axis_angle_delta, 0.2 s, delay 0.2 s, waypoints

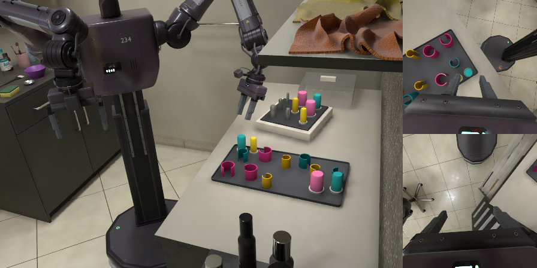R 540 -134 328, 0 0 -100, 0 100 0, 110. L 310 405 155, 10 -38 -92, -97 -25 0, 45. Base. Camera 1476 4 780, -85 17 -49, 24 97 -9

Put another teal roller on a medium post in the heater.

right position: 0.0 0.0 0.0; rotation: 0.85 -0.52 0.11 0.1
left position: 0.9 -1.9 -2.9; rotation: -0.04 0.04 -1.00 1.5
